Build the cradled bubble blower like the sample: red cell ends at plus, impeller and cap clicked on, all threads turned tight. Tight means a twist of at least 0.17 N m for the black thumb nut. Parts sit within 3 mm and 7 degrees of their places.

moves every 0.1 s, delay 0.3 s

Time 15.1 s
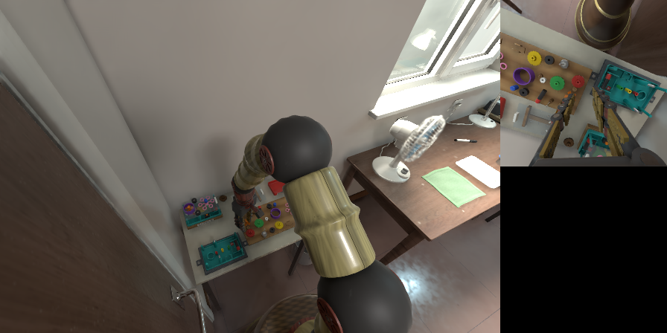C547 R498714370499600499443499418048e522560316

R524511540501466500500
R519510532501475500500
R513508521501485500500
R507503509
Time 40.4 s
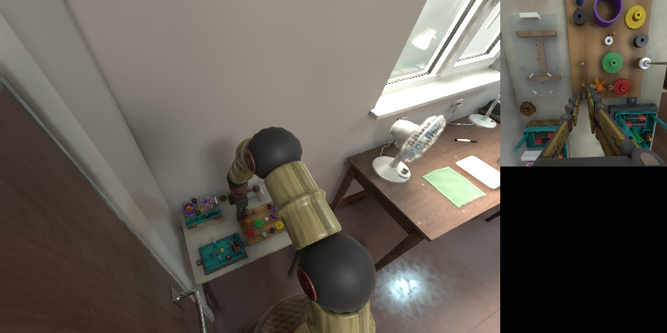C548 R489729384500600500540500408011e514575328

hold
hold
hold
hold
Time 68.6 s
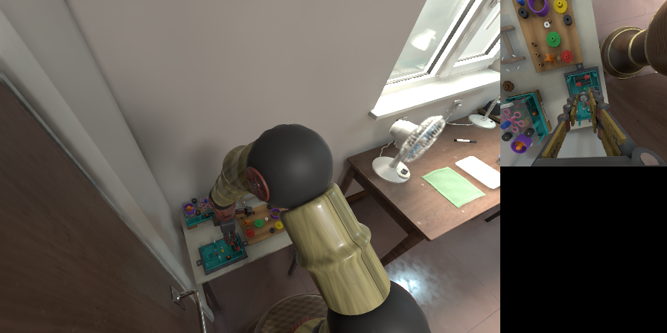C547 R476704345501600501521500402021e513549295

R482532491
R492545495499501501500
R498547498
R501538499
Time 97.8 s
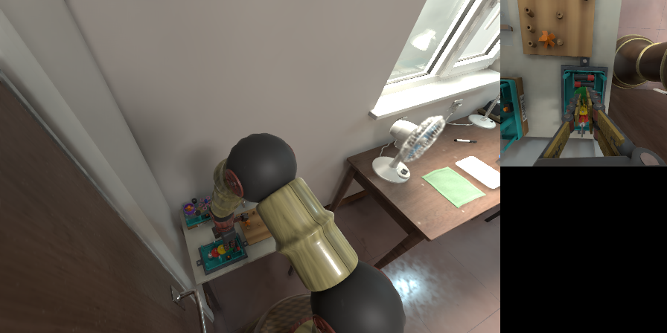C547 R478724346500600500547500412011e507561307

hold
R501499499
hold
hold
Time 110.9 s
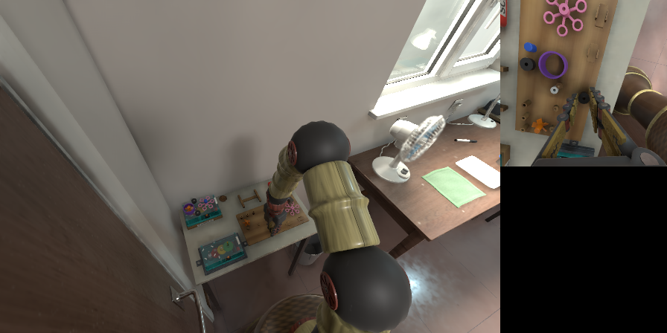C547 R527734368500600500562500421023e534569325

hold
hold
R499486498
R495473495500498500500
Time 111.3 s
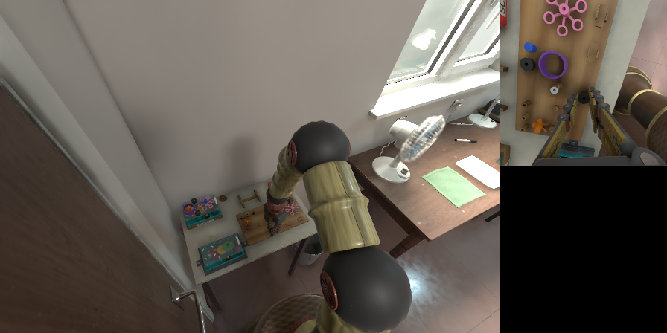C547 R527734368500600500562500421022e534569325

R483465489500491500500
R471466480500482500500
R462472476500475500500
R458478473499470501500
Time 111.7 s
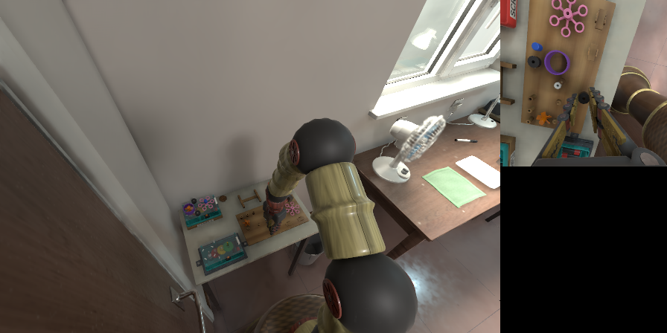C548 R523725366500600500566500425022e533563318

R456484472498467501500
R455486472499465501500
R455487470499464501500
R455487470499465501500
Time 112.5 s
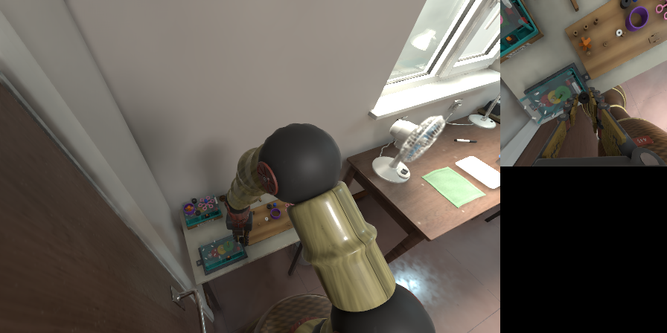C547 R488711344501600501600499507022e517551298

R471506481499486501500
R485510490499494501500
R495508496
hold
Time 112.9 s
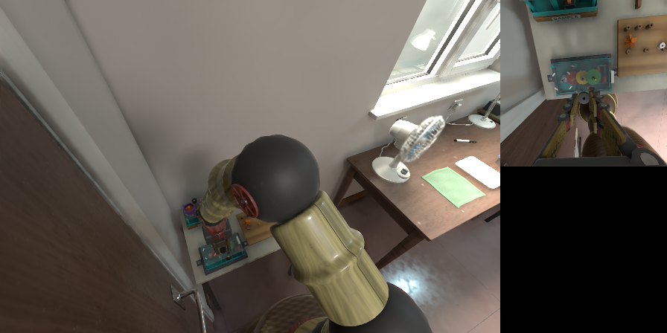C547 R472710334501600501593499537022e511551294

R501499499500500501500
hold
hold
R501502499
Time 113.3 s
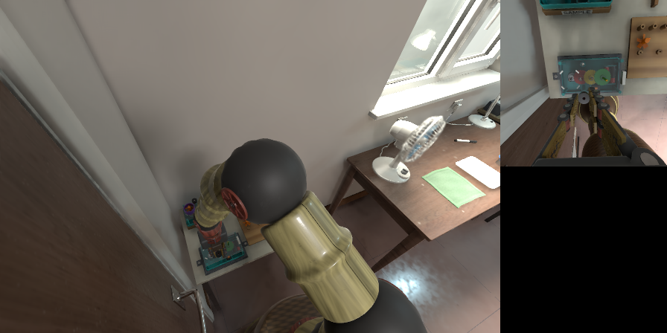C547 R470713333500600500592500540022e507553294

R501505499
R502507499
R502507499
R502507499
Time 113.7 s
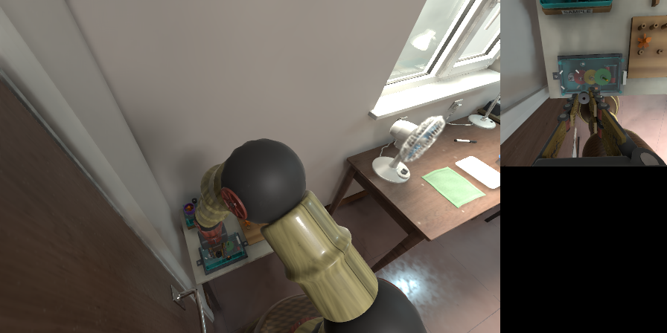C547 R470714333500600500592500540022e507554295

R501507499
hold
R501500499
hold
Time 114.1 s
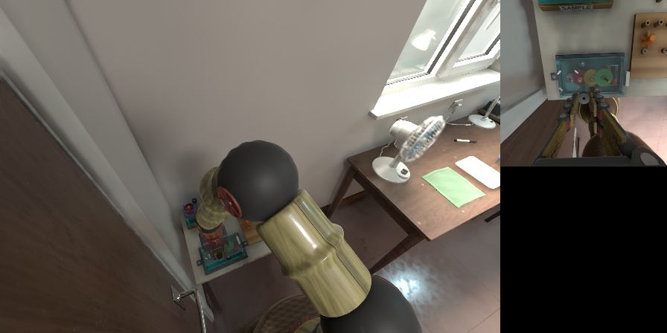C547 R470718332500600500592500540022e505556297

hold
R501499499500521500500
R501499499500542500500
R501499499500552500500
R502499499501553500500
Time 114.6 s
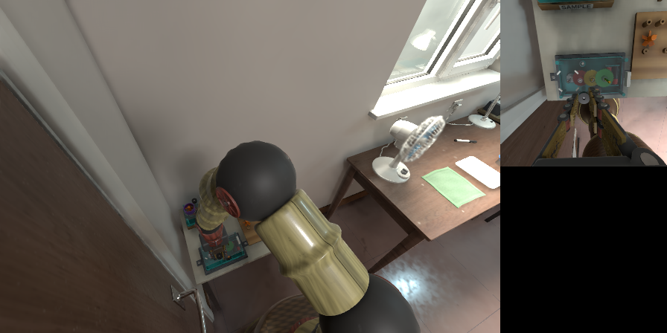C547 R470718333500600500593500537022e505557297

R502499499501553500500
R502499499500552500500
R502499499500552500500
R502499499500553500500
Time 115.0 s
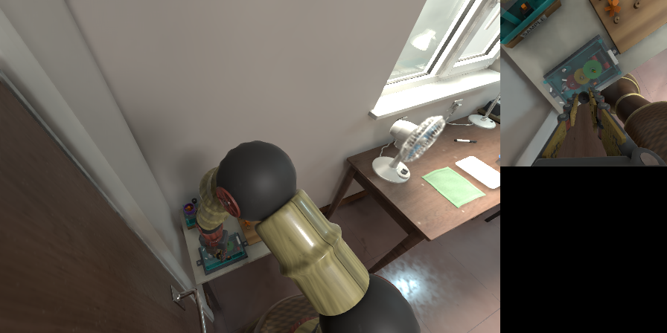C547 R470718333500600500594500465022e505557297

R502499499500553500500
R502499498500552500500
R502499498500552500500
R502499498500552500500
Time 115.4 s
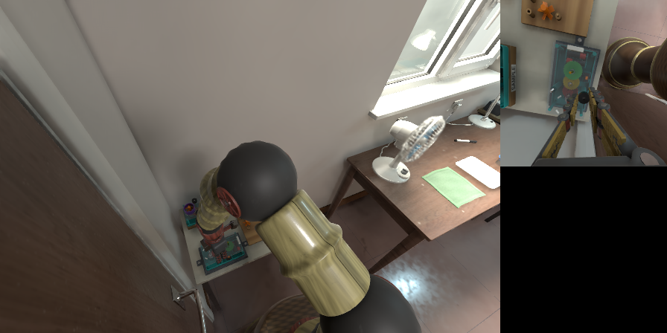C547 R470718333500600500543500410022e505557297

R502499498500553499500
R501499498500553499500
R501499498500552500500
R501499498500552500500
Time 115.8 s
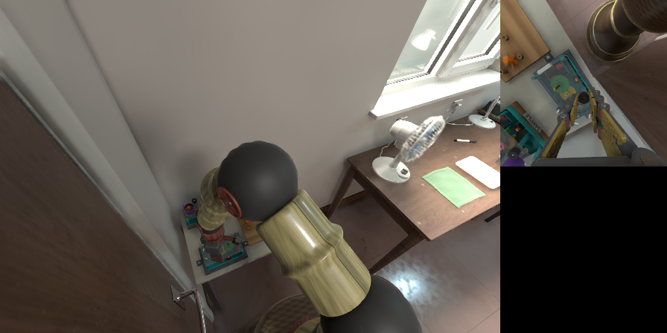C547 R471718332499600500470500405022e505556296

R501499498500552500500
R501499498500553499500
R501499498500553499500
R501499498500552499500
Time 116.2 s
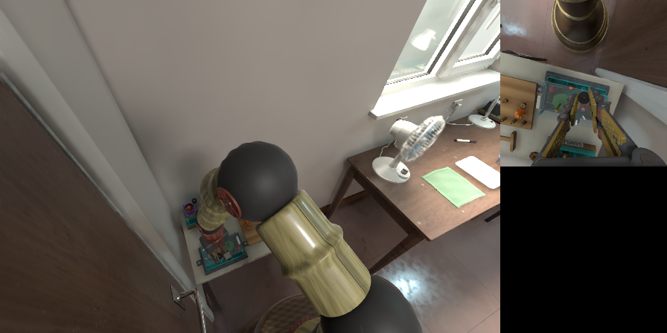C547 R470718332500600500417500444022e505557296

R501499498500552500500
R501499498500552499500
R500499498500553499500
R500499498500553500500
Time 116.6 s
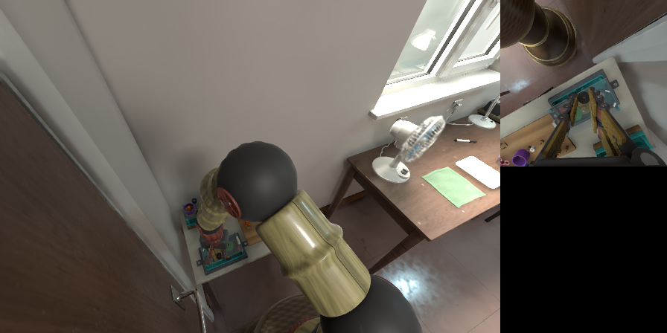C547 R470718332500600500401500516022e505557296

R500499498500552500500
R500499499500552500500
R500499499500552500500
R500499499500553500500
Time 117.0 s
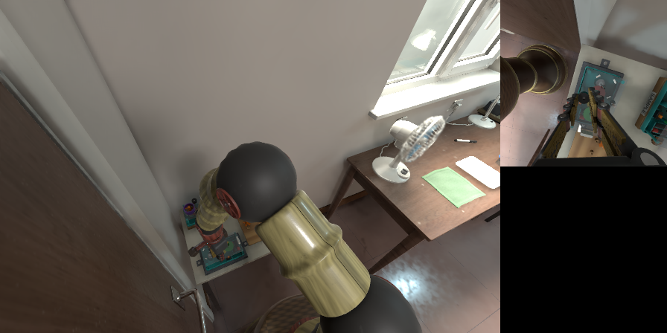C547 R470718332500600500448500585022e505557296

R500499499500553500500
R500499499500549500500
R501499499500531500500
R501499499500512500500
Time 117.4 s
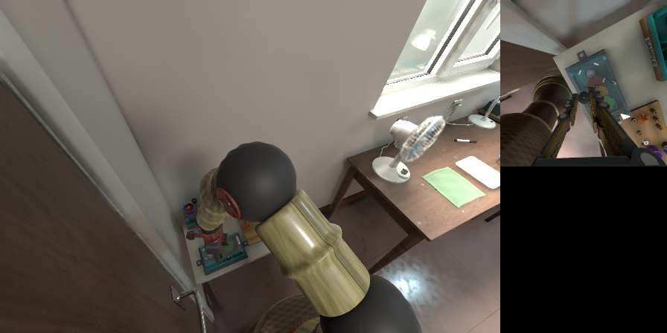C547 R470718332500600500511500599022e505557296

hold
hold
R501499499500500500510
hold
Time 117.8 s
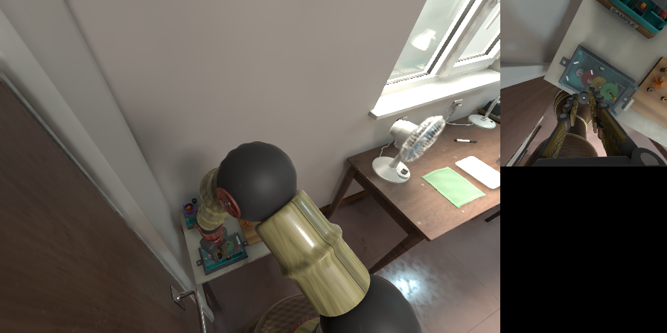C547 R470718332500600500555501583022e505557297

hold
hold
hold
hold
R501498500500496500500
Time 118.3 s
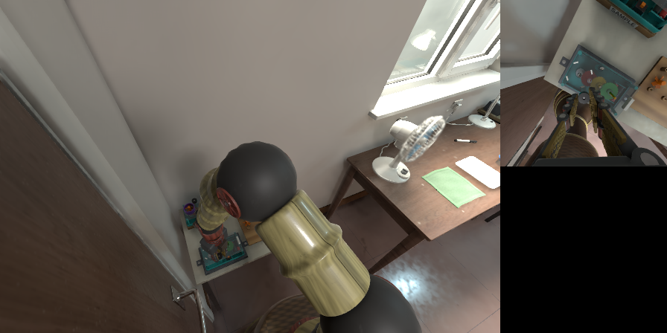C547 R470718332500600499555501583029e505557297

R501498499500478500500
R501498499500458500500
R501498499500447500500
R501498499500445500500
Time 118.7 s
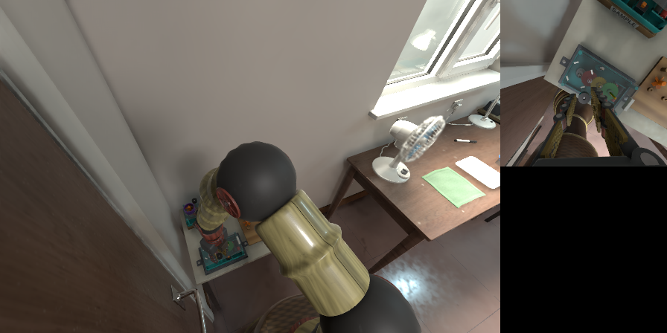C547 R470718332500600499554501584032e505557297

R501498499500445500500
R501498499500446501500
R502498499499446501500
R502499499499445500500
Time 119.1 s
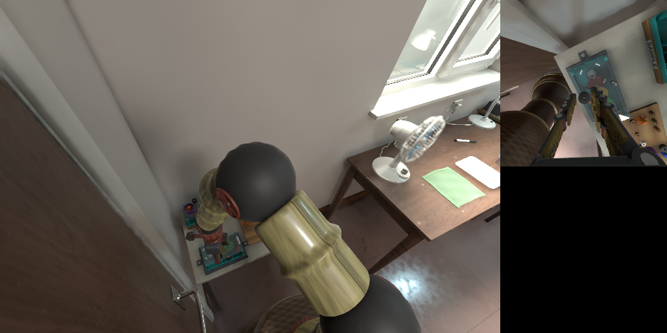C547 R470718332500600500488500599032e505557297

R502499499500445500500
R501498499500445500500
R501498499500446500500
R502498500500446500500
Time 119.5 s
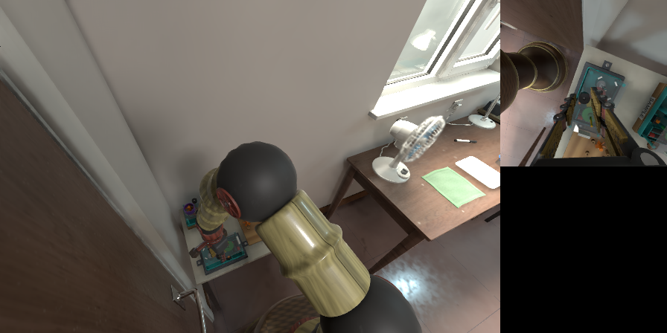C547 R470718332500600500415501553032e505557297

R502499500500445500500
R501498500499445500500
R501498499499445500500
R501498500500445501500
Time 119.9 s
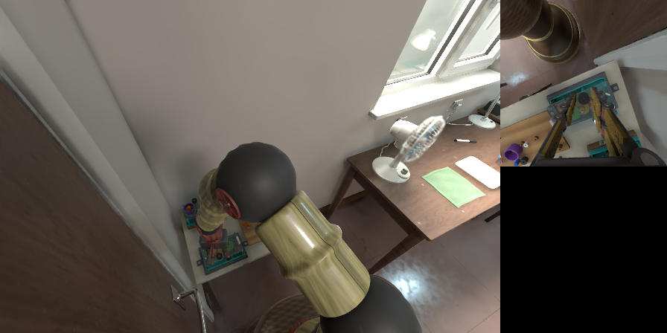C547 R471718332500600500403501477032e505557296

R501499500500446501500
R501499500500446500500
R501498500500445500500
R501498500500445500500
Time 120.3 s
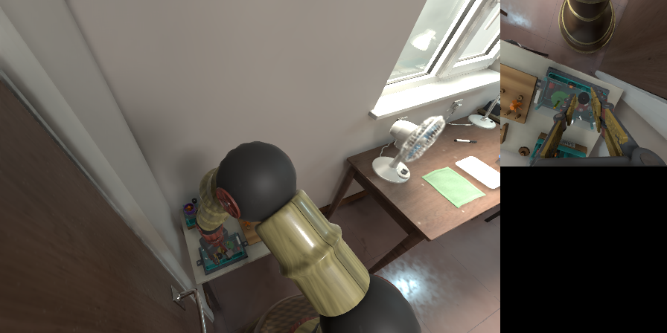C547 R471718332500600500448500414032e505557297

R501498499500445500500
R501499499500445500500
R500498499500446500500
R500498500499446500500
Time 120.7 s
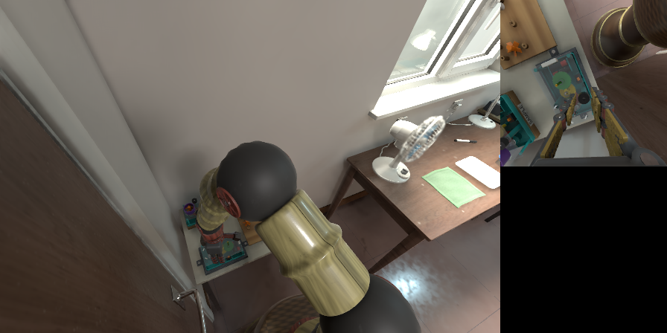C547 R471718333500600500525500403032e505557297

R500498500499445500500
R501499499500449501481
R501499499500467501500
hold
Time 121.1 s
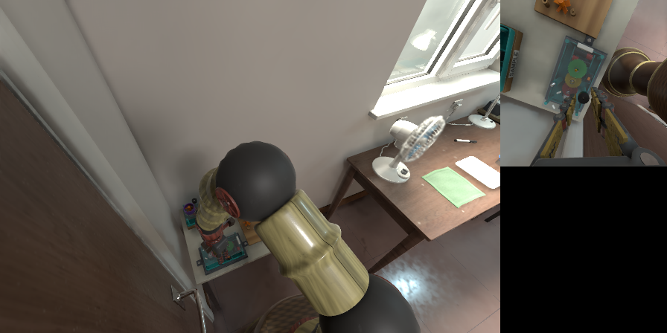C547 R470718333500600500581500441032e505557297

hold
R501498499
hold
hold
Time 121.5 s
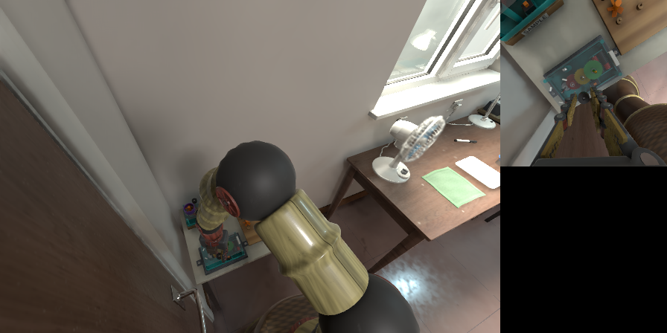C547 R470718333500600500599500486024e505557297

hold
hold
hold
R501498499500503500500
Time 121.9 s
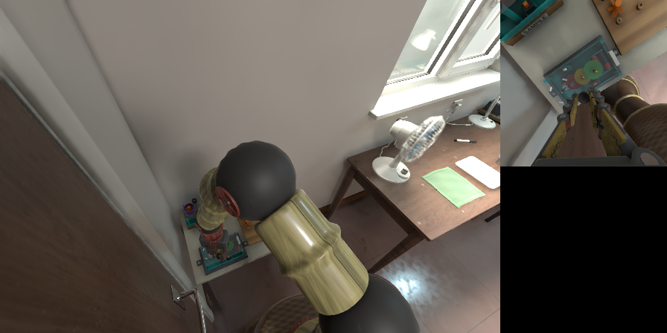C547 R470718333500600500599500486022e505557297

R501498499500522500500
R501498498500542500500
R501498498501553500500
R501498498501554500500
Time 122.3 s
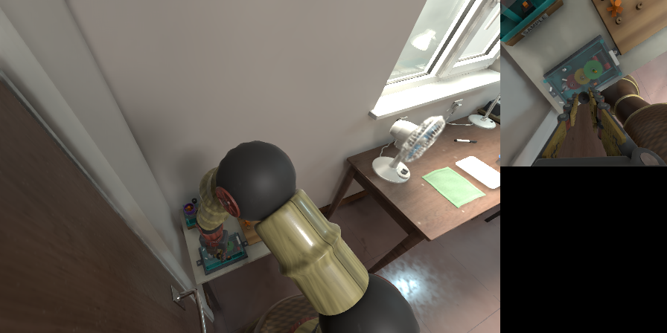C547 R470718332500600500598500482022e505557297

R501498498500555500500
R501498499500555500500
R501498499500555500500
R501498499500554500500
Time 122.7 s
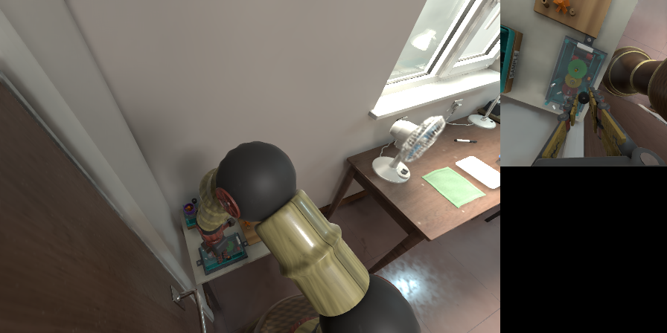C547 R470718332500600501559501420022e505557296

R501498499500554500500
R501498499500555500500
R501498498500555500500
R501498498500555500500
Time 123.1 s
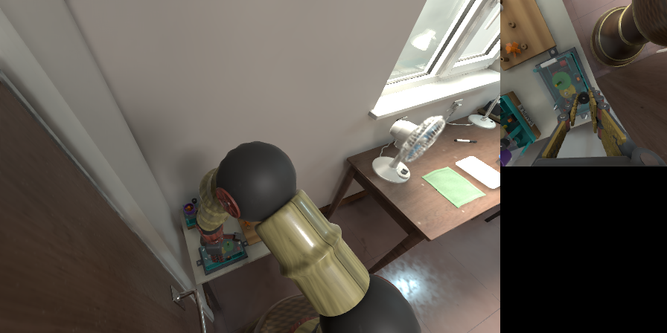C547 R470718332500600500484500401022e505557297

R501498499500555500500
R501498499500555500500
R501498499500554499500
R501498499500554499500
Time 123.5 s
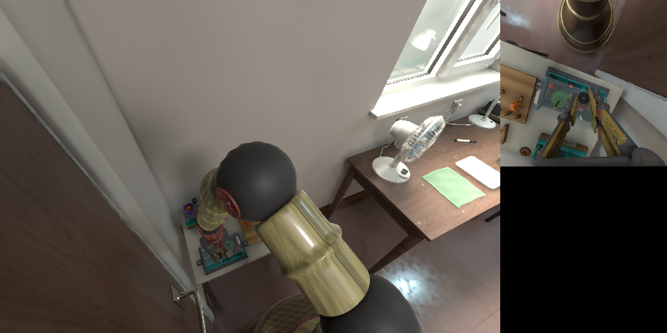C547 R470718332500600500418500442022e505557296

R501498499500555500500
R501498499501555500500
R501498499500555499500
R501498499500555499500
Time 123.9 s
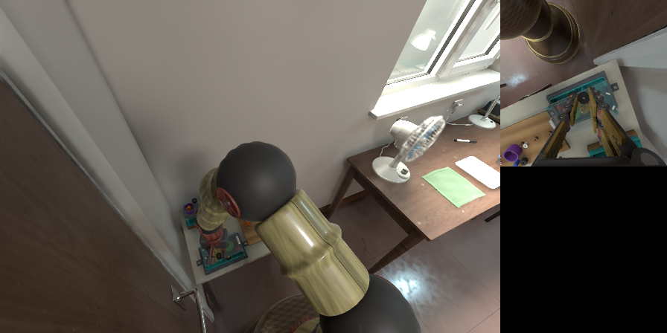C547 R470718332500600500400500507022e505557297

R501498499500555499500
R501498498500554499500
R501498499500554500500
R502499499500555500500
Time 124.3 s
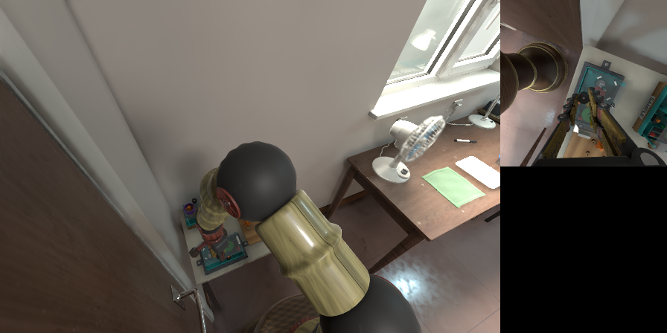C547 R470718332500600500436500577022e505557297

R501498499500555500500
R501498498500551500500
R501498499500533500500
hold
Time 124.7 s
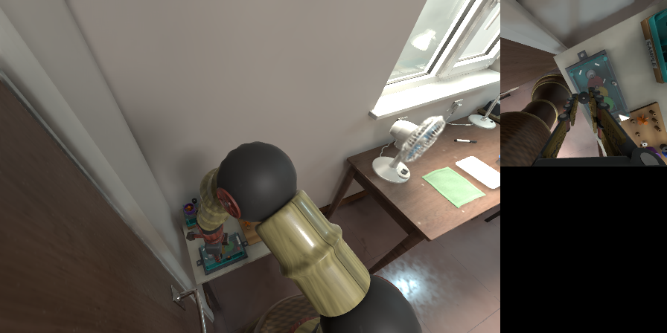C547 R470718332500600500509500600022e505557297

hold
hold
hold
R502498498500500500510
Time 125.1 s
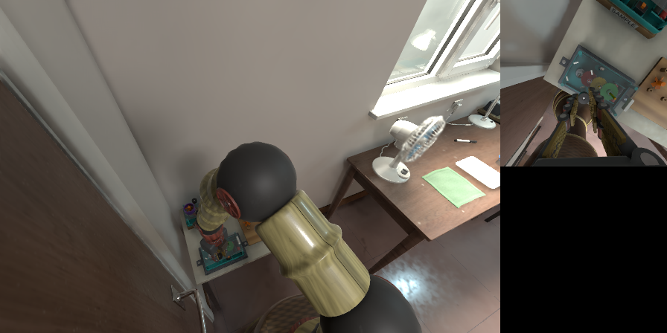C547 R470719332500600500555500584022e505557297

hold
hold
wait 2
R501498499
R500498500500497500500
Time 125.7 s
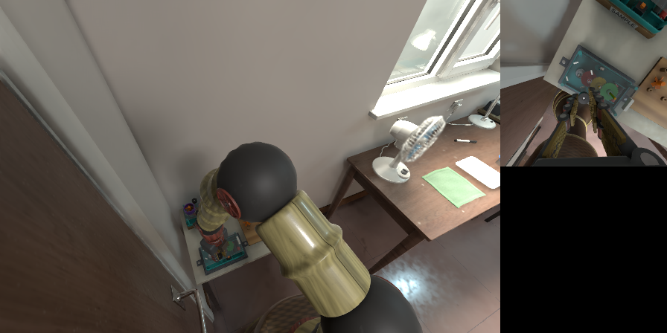C547 R470718332499600500555500584023e505557296

R500498500500478500500
R501498500500458500500
R501498499500448500500
R501498499500446500500
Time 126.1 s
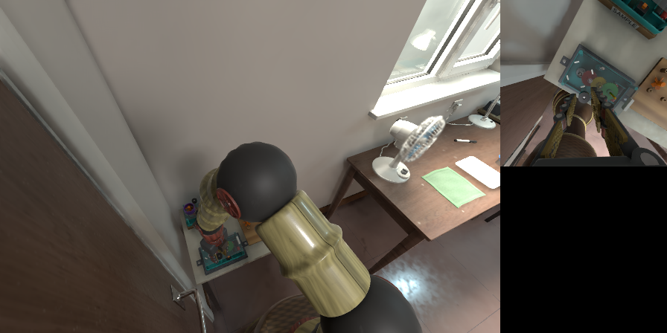C547 R470718332500600500544500590032e505557297

R501499499499445500500
R502499500499445500500
R501498500500445500500
R501498500500445501500
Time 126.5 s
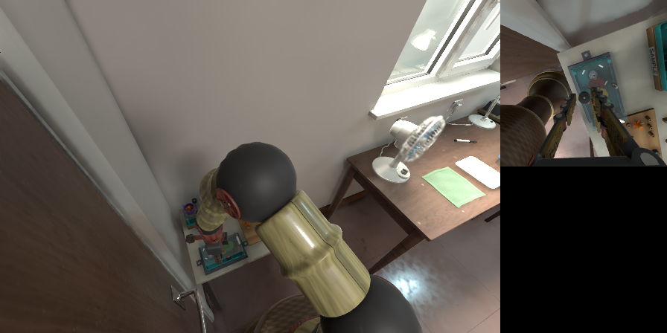C547 R470718332500600500479500598032e505557296

R501498499500445500500
R502498499500446500500
R501498499500446500500
R501499500499445500500
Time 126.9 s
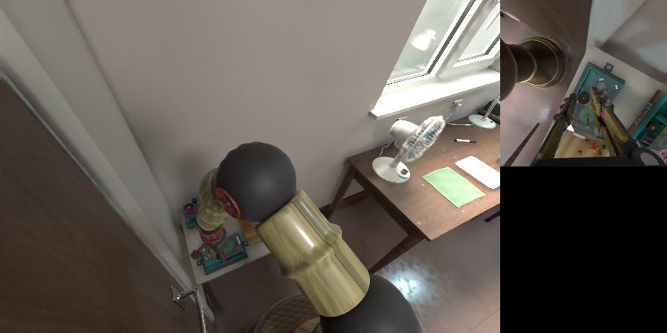C547 R470718332500600500415500553032e505557297

R501499500499445500500
R501498500500445501500
R501498499500445501500
R501498499500446500500
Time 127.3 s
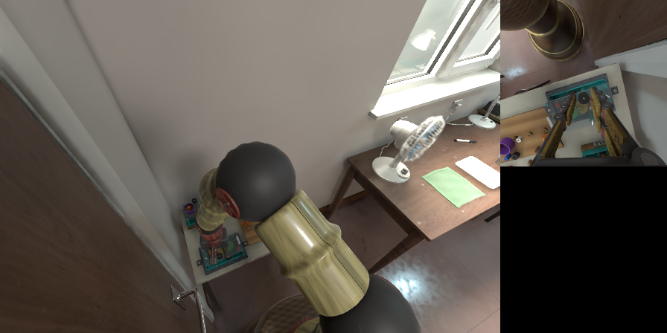C547 R470718332501600500405500467032e505557297

R501499499500446500500
R501498499500445500500
R501498499500445500500
R501498499500445500500
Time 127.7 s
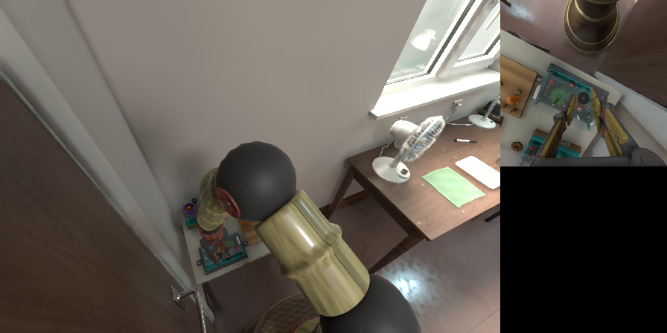C547 R470718332500600500457500410032e505557297

R501499499500445500500
R501499499500446500500
R501498500500446500500
R501498499499445500500
